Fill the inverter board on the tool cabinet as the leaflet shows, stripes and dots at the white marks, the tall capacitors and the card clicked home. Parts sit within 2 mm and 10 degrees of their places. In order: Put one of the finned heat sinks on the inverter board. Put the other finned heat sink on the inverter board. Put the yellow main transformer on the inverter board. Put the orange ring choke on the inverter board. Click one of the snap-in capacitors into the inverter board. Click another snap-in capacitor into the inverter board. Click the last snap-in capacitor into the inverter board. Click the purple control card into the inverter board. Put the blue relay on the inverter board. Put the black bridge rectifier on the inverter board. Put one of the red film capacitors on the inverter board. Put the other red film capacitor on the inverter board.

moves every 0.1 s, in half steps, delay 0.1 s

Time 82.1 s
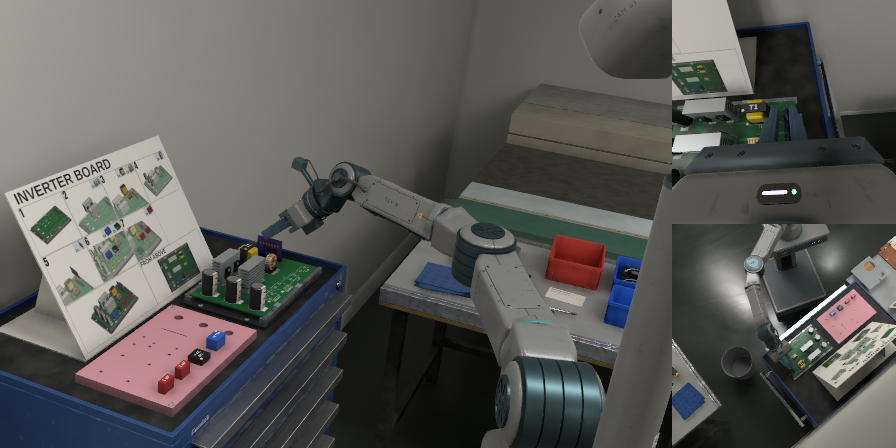C522 R477663633431568526534498594014e574627551

R486492428499466497500
R486496426498464499500
R486500424498464499500
R488502425499462497500
R489502423499462497500
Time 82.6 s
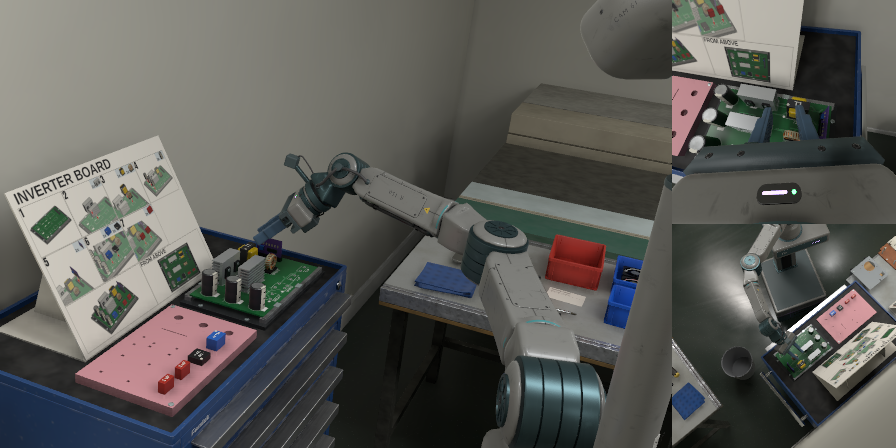C522 R473660615428569505505499600033e578627551

R488502425499464497500
R488502425499464497500
R488500425499464497500
R488500425499464497500
R490502426499464497500
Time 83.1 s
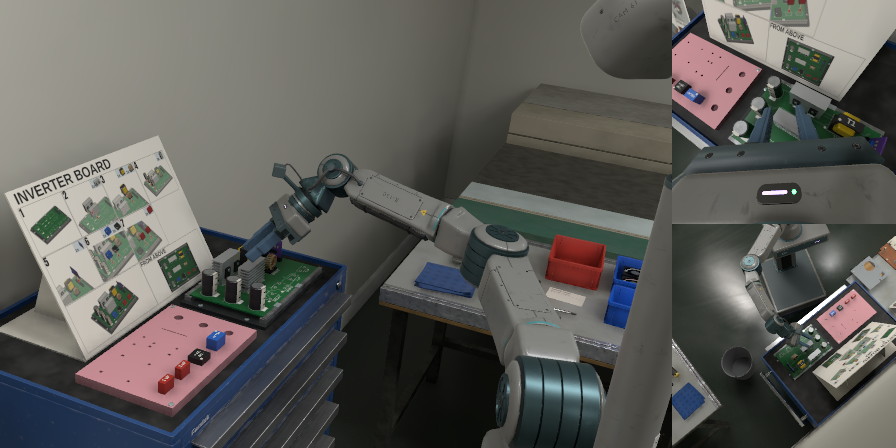C522 R470660595432571480471499596033e578629551

R491502424499464497500
R493502425501464498500
R492500427501464498500
R492500427499464497500
R490500426499464497500
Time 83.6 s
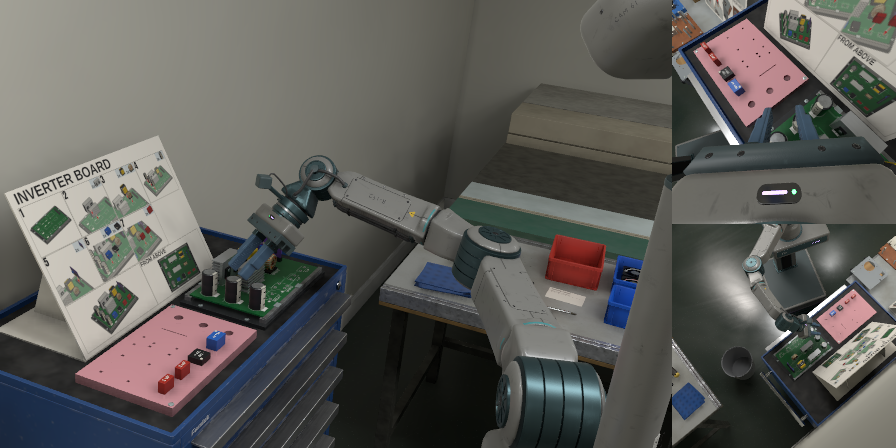C522 R468661575444572460441500581033e574630551

R492502427501464498500
R494500428501464498500
R494500428501464498500
R492502427501464498500
R492506431503464499500
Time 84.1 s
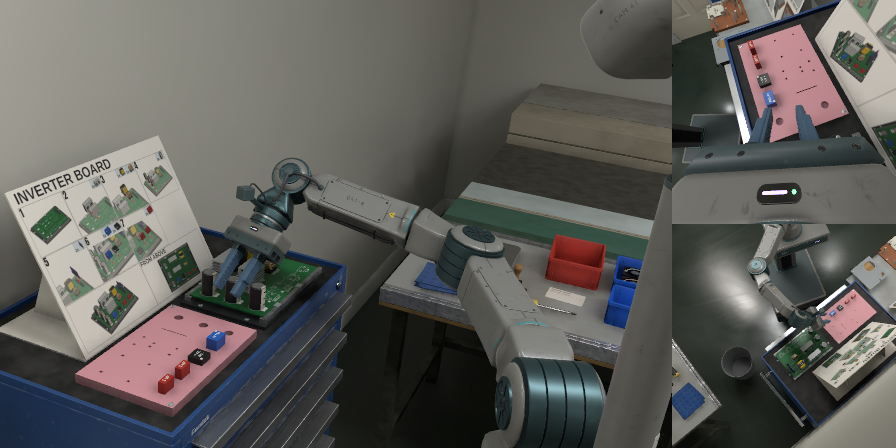C522 R466661555461573444418501557033e567630550

R495522444502470501500
R496540458500478500500
R498550477
R499548493501496498500
R502528501
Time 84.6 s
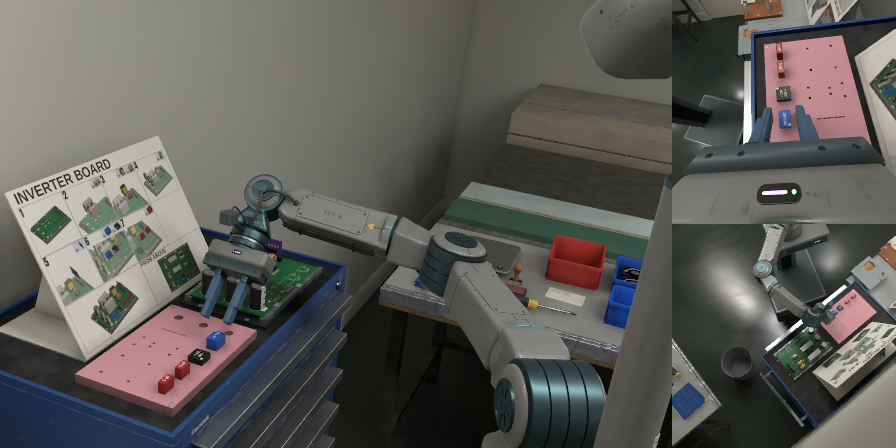C522 R465668541476574437407501537033e561634549

R500508500500500500500
hold
R500500500
R500504500
R499518497
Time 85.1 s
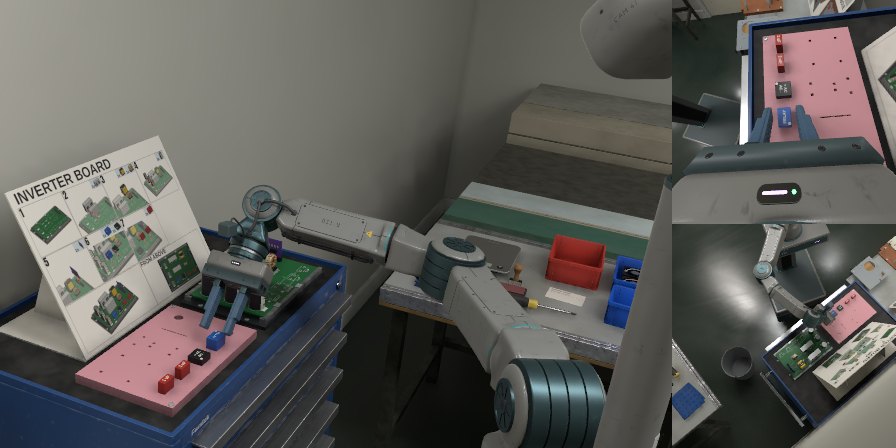C522 R465672541476574437407501536033e561635549

R499532497
R499528497500498500500
R500512500
hold
hold
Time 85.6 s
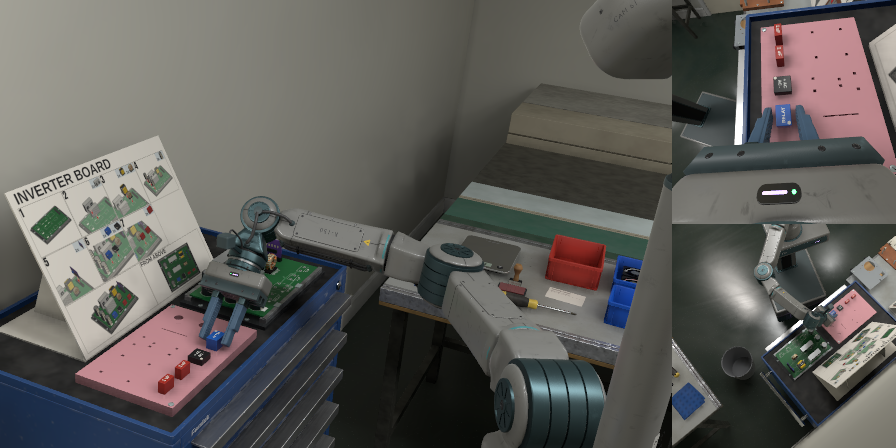C522 R464677541477574437406501535033e561638549

R500500500500500500467
hold
hold
hold
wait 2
R501472498
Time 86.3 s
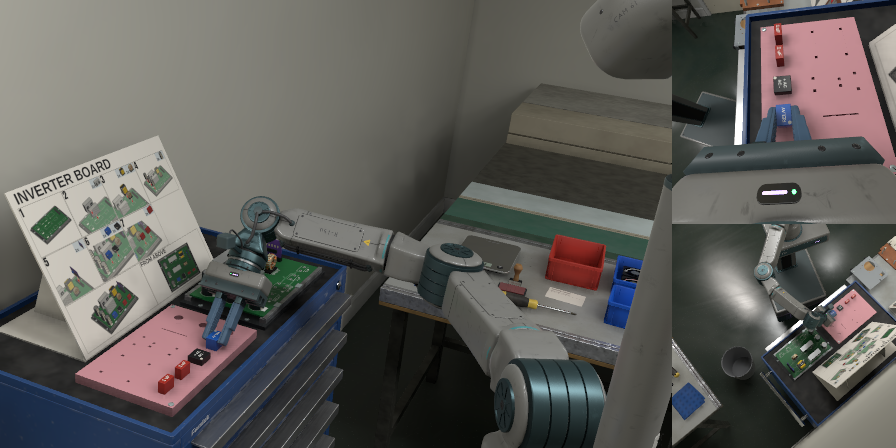C522 R464677541477574437406501535020e561638549

R500444500500502500500
R500430504500510500500e508470502
R502434510499518502500
R504454515499526502500
R502474519500534500500
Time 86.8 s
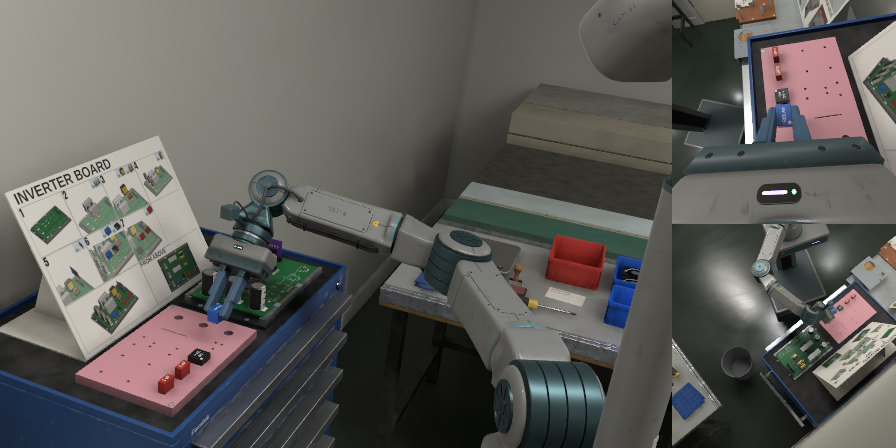C522 R465663542471574440410500544020e563632550

R500490522500538500500
R502494523500538500500
R503496521500538500500
R503498521500538500500
R505500522500536500500
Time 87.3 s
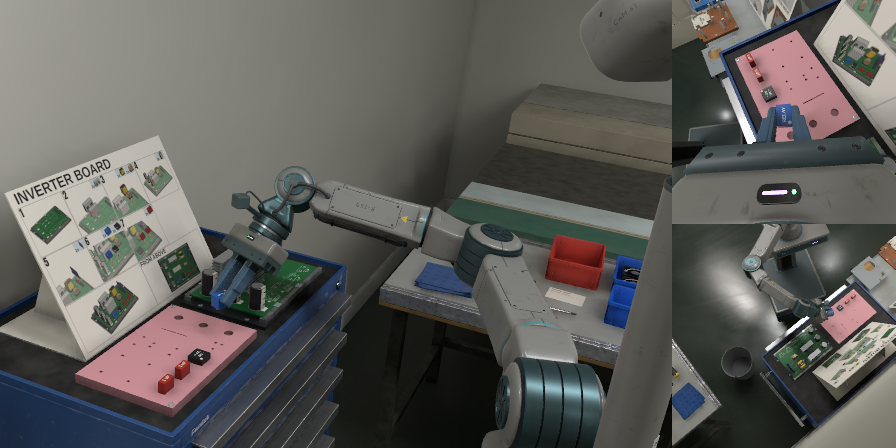C522 R465661548452574453431500572020e576629551

R504500524500536500500
R504500524499538502500
R504498524500538500500e542484496
R506498523500538500500
R505500522500538500500
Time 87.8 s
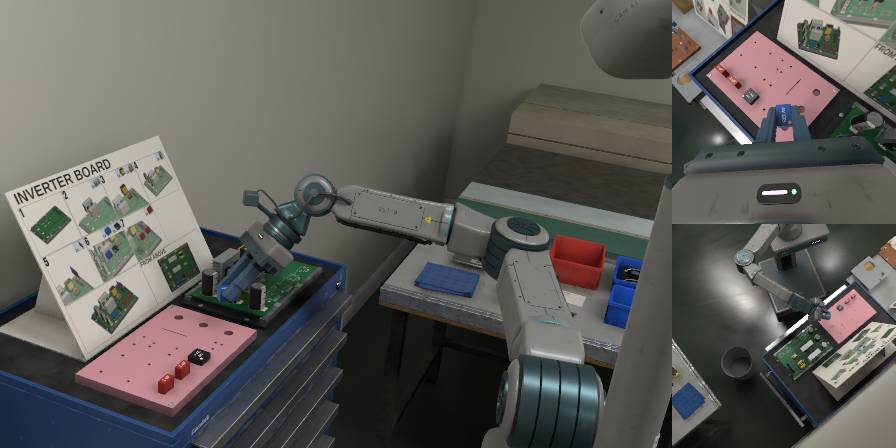C522 R466660554439574473460500592020e587624551

R505500522500536500500
R506498523502536501500
R505500525502538501500
R506500523500538500500
R506500523500538500500
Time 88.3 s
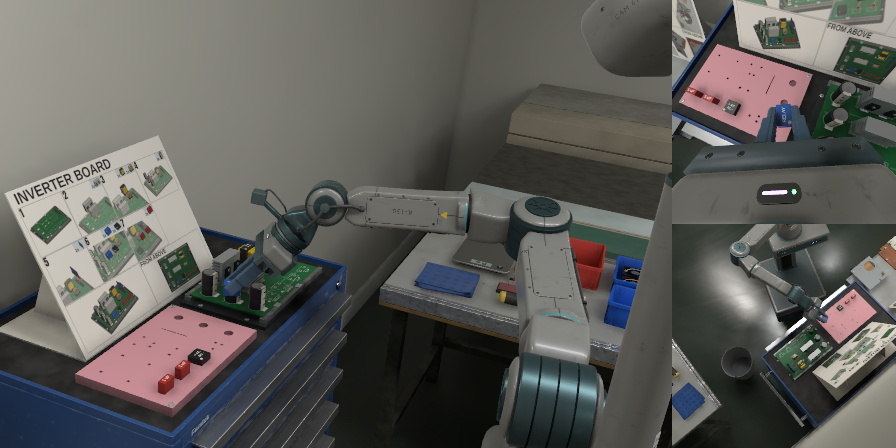C522 R467661561433574496494500600020e593614548

R508498524500538500500
R508498524500536500500e493440479
R508500524501536498500e487442478
R508500524501538498500e480442477
R507498521500538500500e478446478
